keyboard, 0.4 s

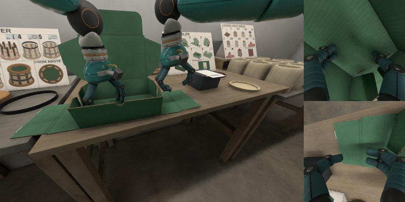R 95 156 361, 22 97 5, -95 23 -23, 49, tips 0 -33 130, 12 32 131, -12 33 131. L -153 194 303, 0 100 1, -51 1 -86, 85, tips 0 52 146, 12 -51 147, -12 -51 147. Base. Head -15 31. Camera 993, 0 51 86, 100 0 0

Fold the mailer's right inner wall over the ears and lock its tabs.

R> d26 f7 w6 k3 j13 x1 L> x4
